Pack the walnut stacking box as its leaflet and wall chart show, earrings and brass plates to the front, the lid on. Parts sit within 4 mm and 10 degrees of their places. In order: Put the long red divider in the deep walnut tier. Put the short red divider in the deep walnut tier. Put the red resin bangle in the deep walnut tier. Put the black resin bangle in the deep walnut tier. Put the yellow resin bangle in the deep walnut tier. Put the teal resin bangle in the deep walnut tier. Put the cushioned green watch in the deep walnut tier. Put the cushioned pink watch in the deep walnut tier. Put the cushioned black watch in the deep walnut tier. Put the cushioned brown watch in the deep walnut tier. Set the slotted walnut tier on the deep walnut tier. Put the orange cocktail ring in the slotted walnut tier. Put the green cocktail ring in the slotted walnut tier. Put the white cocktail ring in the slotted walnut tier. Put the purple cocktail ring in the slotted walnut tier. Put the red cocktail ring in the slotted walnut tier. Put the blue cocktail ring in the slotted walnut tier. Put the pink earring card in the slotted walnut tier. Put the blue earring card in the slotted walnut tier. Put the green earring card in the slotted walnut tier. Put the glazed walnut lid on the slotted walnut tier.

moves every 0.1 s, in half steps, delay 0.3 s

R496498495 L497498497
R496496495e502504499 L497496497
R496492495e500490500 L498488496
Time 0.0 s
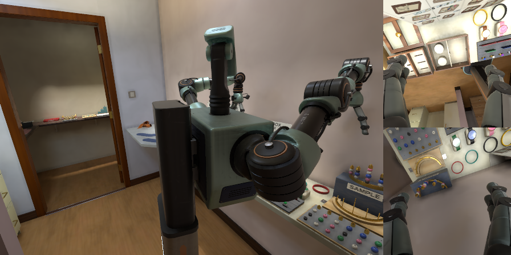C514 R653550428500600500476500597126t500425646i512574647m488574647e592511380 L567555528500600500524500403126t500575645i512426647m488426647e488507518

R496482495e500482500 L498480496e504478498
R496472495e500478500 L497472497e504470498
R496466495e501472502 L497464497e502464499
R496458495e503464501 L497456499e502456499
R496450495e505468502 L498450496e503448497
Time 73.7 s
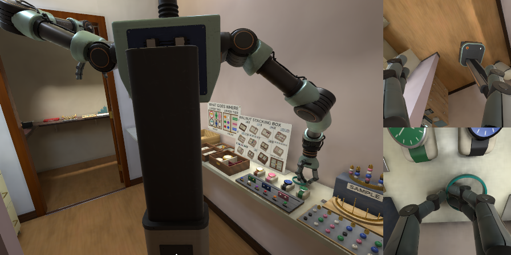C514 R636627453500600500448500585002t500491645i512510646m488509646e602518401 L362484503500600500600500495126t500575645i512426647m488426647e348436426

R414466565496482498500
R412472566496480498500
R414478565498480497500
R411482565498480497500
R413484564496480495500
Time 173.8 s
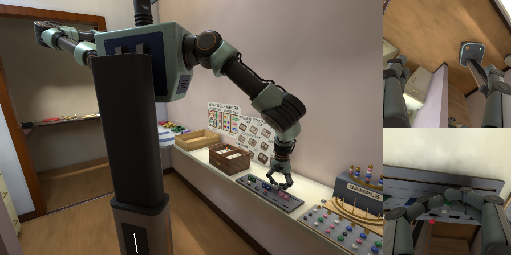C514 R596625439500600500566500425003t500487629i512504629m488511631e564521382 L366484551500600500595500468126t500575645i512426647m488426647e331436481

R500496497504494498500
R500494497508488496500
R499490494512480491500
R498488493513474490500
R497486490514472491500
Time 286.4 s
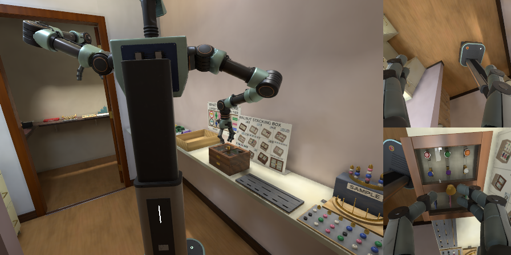C514 R546588521505600502588494547032t500475645i512524646m488524646e586500459 L331484555500600500600500500126t500575645i512426647m488426647e321436477

R479456505e513420576
R488480501
hold
R501498494
hold
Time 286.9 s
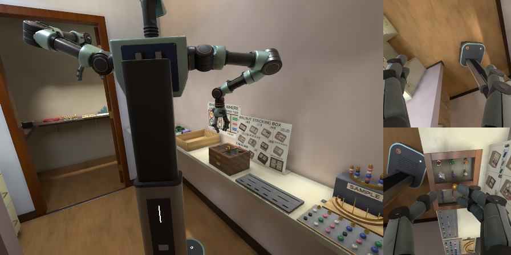C514 R540574523506600502588494547032t500475645i512524646m488524646e593478479 L331484556500600500600500500126t500575645i512426647m488426647e321436477

hold
hold
hold
hold
hold
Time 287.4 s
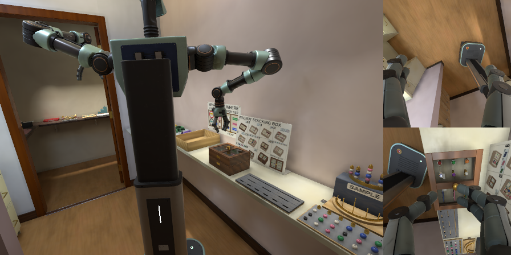C514 R540574523505600502588494547032t500475645i512524646m488524646e593478479 L331484555500600500600500500126t500575645i512426647m488426647e321436477

hold
hold
hold
hold
hold
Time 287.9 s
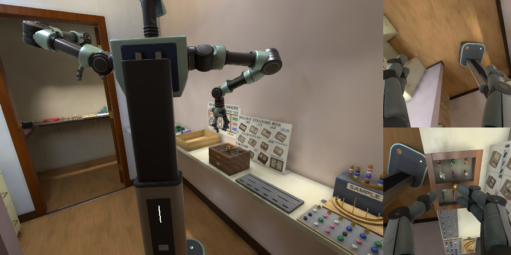C514 R540574523505600502588494547032t500475645i512524646m488524646e593478479 L331484555500600500600500500126t500575645i512426647m488426647e321436477

hold
hold
hold
hold
hold
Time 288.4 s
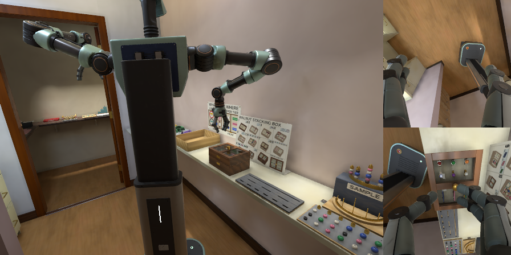C514 R540574523505600502588494547032t500475645i512524646m488524646e593478479 L331484555500600500600500500126t500575645i512426647m488426647e321436477

done
